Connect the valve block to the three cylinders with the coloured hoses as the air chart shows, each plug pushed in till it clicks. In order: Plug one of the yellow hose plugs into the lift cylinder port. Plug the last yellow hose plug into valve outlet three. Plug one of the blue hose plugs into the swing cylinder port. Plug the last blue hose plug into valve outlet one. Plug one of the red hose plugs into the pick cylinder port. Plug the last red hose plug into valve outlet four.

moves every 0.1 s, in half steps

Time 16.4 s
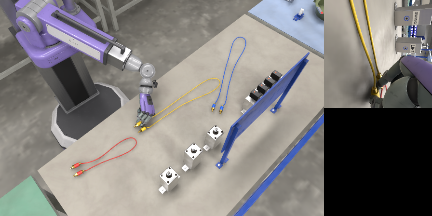C559 R462762392441570459558501418000t514542621i517566623m506537585r492529573l483530564e452716442

R500502502502498500500m500498496r500499496l501499496
R500482498502492500500r500499496l501500497
R502462492502486500500m501498496r500499496
R501450484500474500500t504523489i501479494m501498496r500499496l500501498
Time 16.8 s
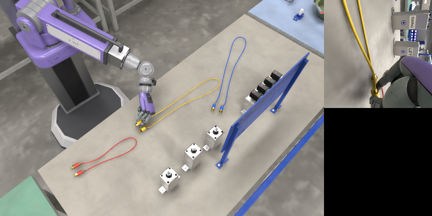C559 R463758391444570456563502422000t514542621i517566623m506537583r492528569l484530560e450713442

R503450478500464500500t504520491i501482495r500499496
R504454472500460500500t505522489i502479494m500498496r500500496l500501498
R510458465500460500500t505525487i504476493
R514464459500458498500t504526486i503475492m500498496
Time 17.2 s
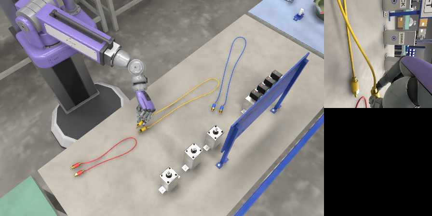C559 R465749384457570443582503442000t515542622i517566623m506536581r492528566l483531557e442706439

R513468453500458498500m500499496r500501498
R511474449500458498500m500499496r500501498
R509482449500458500500
R505486450500458498500m500499496r500500498
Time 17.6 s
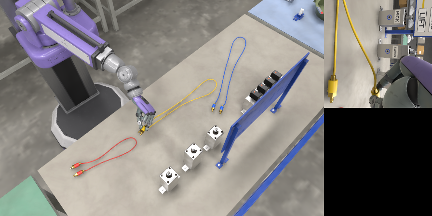C559 R469745374475570433595503468000t515542621i515566623m506536578r492529565l483531557e434701430

R499492452500458498500
R495494454500458498500m500499496
R493498454500458498500m501499496
R495498454500458498500
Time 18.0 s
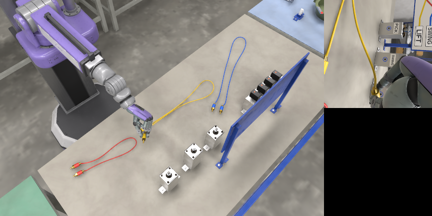C559 R469744365496570429600502496000t514542621i515566623m507535574r492529564l483531557e426701418

R497498454500460498500m500499497
R501498452500460500500
R503498450500460500500m500499498
R505498448500458498500
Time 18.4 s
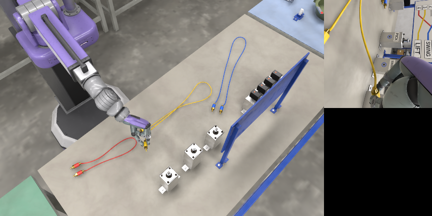C559 R470744356515570430597503523000t514542621i515566623m507534572r492529564l483531557e421701403

R507496448500458498500m500499498
R509496449500458498500
R513498449500458498500
R515500449500458500500
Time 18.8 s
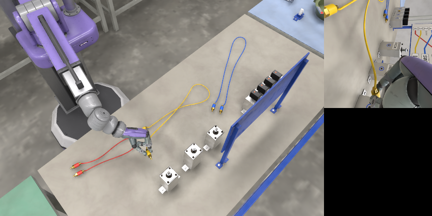C559 R474743346535570438586502551000t514542621i515566623m507533571r492529564l483531557e420701384

R517502451500460500500
R523502453500464500500
R524502459500472500500
R517500475500484500500
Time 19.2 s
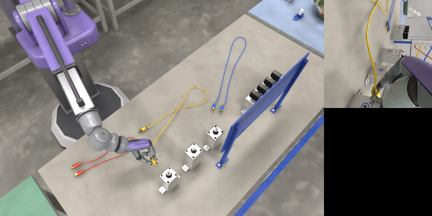C559 R478744338547570446574502568000t514542621i515566623m507533571r492529564l483531557e423702365

hold
Rt503518492i503482496m500499499
Rt502511496i502490498l501500500
hold
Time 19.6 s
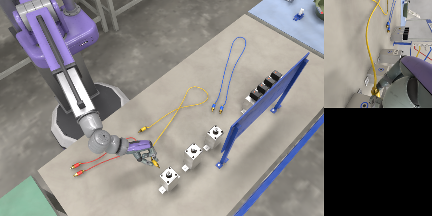C559 R479744336549570448572502570000t515542622i516566623m507533571r492529564l483531556e424702363

hold
hold
R500522494
R503544488500502500500
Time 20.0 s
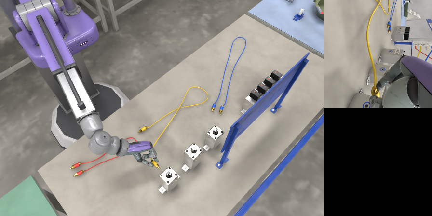C559 R479747336549570447572502569000t515542622i516567623m507533571r492528564l483531556e424704363

R507544482
R511526481
R511508485l500500501
R508502492
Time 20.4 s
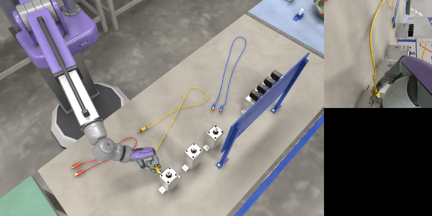C559 R482752332548570447573502569000t515542622i516567623m507533571r492528564l483531556e426709359

R504498496
hold
hold
R500498500
hold
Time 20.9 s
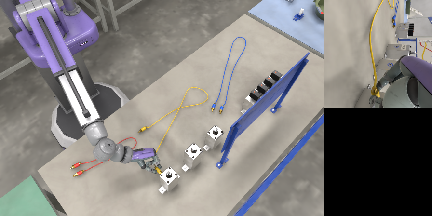C559 R482752332548570447573502569000t515542622i516567623m507533571r492528564l483531556e427709359

hold
R498498500
hold
R500496498
hold
R502498498
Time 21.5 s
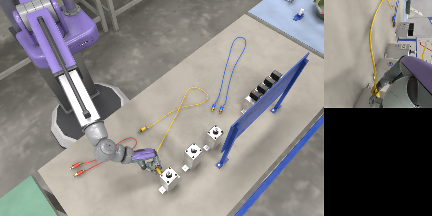C559 R483752331548570447573502569000t515542622i516567623m507533571r492528564l483531556e428709358

R502498498
R502498496
R502498496
R502498496t500514494i501485497
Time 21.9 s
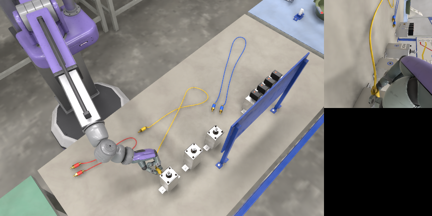C559 R483752331548570447572502569000t516542622i516567623m507533571r492528564l483531556e428709357

Rt501516493i502482496
Rt501518492i503479495
Rt501521490i503477494
Rt501523488i503475492
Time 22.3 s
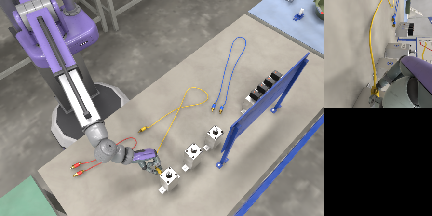C559 R483752331548570447572502569000t516542622i517566623m507533571r492528564l483531556e428709357

Rt502525487i503474491
hold
Rt502524487
Rt503531482i506467487
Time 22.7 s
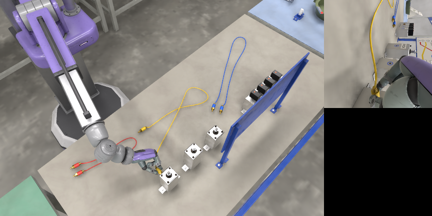C559 R483752331548570447572502569000t515542622i515566623m507533571r492528564l483531556e428709357

Rt504532480i507465486
R502498496
R504498494500500500500i507464485
R504498492500498500500
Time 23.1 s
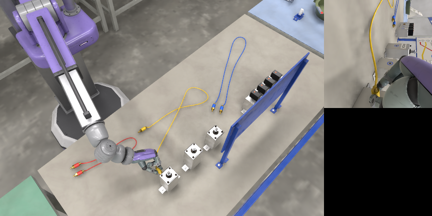C559 R483752331548570447572502569000t515543621i515566623m507533571r492528564l483531556e428709357

R505498490
R507500486500496498500
R507500484
R507500482498498500500t504532480i507464486
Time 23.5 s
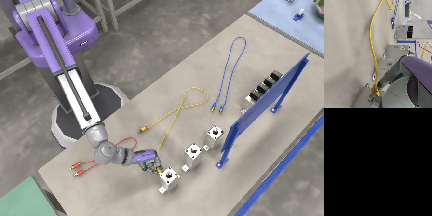C559 R484752330550570450570501571000t518544621i515566623m507533571r492528564l483531556e429709355

R509502479498498500500
R509502479
hold
R505502488t497525484i507461485
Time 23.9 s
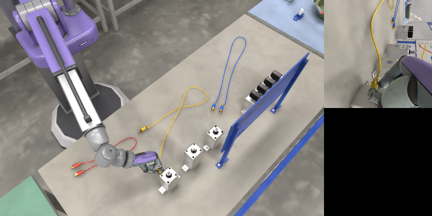C559 R484752328551570450569502572000t524550618i515567623m507533570r492528564l483531556e430709353

hold
Rt492522486
R500498498500500500500
hold
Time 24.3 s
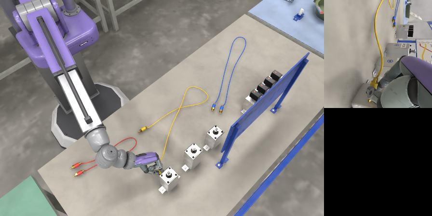C559 R485752328551570450569502572000t528551618i515566623m507532570r492528564l483531556e430709352

Rt490523485
Rt493521486i506467487
R498498502t495510495i502484496
R496498504500502500500t499500500i500499500r499500500
